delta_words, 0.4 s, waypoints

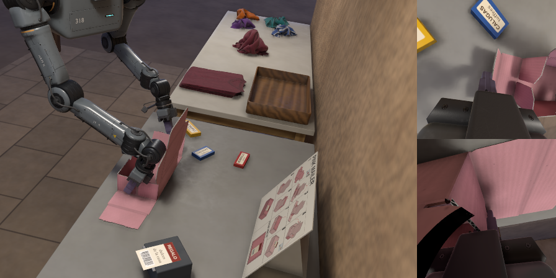R -175 989 1240, -40 91 10, -25 0 -97, 6. L -50 951 1593, 31 90 -30, -23 -23 -94, 0. Base. Camera 1013, 6 51 86, 99 -12 0

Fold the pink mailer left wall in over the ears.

R left 4 down 7 away 1 tipaway 0 close 6 L left 11 down 1 near 40 tipaway 1 tipright 1 open 1 B500500500
